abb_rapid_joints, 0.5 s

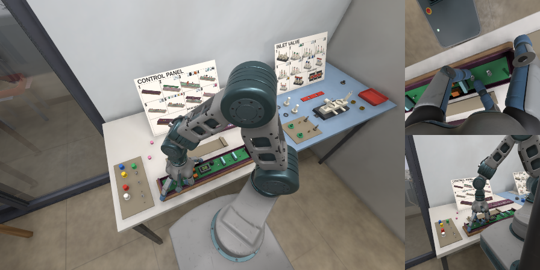R joints 61 -113 20 129 0 31 26, 328 90 52, 0 0 -100, 90 43 0, 15, tips 0 -17 158, 112 0 147, 0 17 157, -112 0 147. Torso joints 594. Base. Head -23 52. Camera 9 134 759, 56 -24 -79, -39 -92 0
MoveAbsJ [61.2,-112.8,20.0,128.9,0.2,31.3,26.0], vmax, fine, tool0;
g_MoveTo 15.2;
Set_thumb [0.0,-17.3,157.6];
Set_index [111.6,0.0,147.5];
Set_middle [0.0,16.9,157.3];
Set_ring [-111.6,0.0,147.4];
Set_torso [594.3];
Set_base [0.0,0.0,0.0];
Set_head [-22.7,52.4];

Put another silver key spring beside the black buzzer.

MoveAbsJ [51.3,-110.6,18.0,120.6,0.2,41.2,18.0], vmax, fine, tool0;
g_MoveTo 15.4;
Set_thumb [0.0,-17.6,157.7];
Set_index [123.2,0.0,138.4];
Set_middle [0.0,16.5,157.4];
Set_ring [-123.3,0.0,138.1];
Set_base [-0.1,0.0,0.0];
Set_head [-22.6,52.4];
